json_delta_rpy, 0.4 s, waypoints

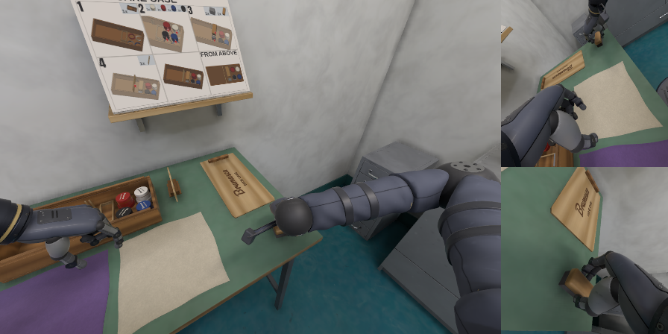R 461 -192 832, 3 -34 -94, 100 8 0, 31, tips 16 25 124, 23 71 125, 7 71 125, -10 41 59, -21 40 53. L 400 246 944, 0 0 -100, -50 87 0, 31, tips 15 -15 124, 15 -78 125, 6 -44 74, -9 -41 66, -21 -39 59. Base. Head -11 37. Camera 135 -17 1319, 78 -16 -60, -20 -98 0

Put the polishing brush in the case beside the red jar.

{"right": {"position": {"x": -0.5, "y": -0.4, "z": 55.6}, "grip": 0.17, "thumb": {"thumb_x": 1.5, "thumb_y": 20.1, "thumb_z": -5.9}, "index": {"index_x": -1.2, "index_y": -11.1, "index_z": -2.4}, "middle": {"middle_x": -0.5, "middle_y": -11.1, "middle_z": -3.4}, "ring": {"ring_x": -1.0, "ring_y": 1.5, "ring_z": -3.0}, "little": {"little_x": -0.1, "little_y": 1.4, "little_z": -2.7}}, "left": {"position": {"x": 0.0, "y": 0.0, "z": 0.1}, "thumb": {"thumb_x": 0.0, "thumb_y": 0.1, "thumb_z": 0.0}, "index": {"index_x": 0.0, "index_y": 0.6, "index_z": 0.0}, "middle": {"middle_x": 0.0, "middle_y": 0.0, "middle_z": 0.1}, "little": {"little_x": 0.2, "little_y": 0.0, "little_z": 0.1}}, "base": {"forward": -0.2, "left": 0.0, "turn_left": 0.0}}
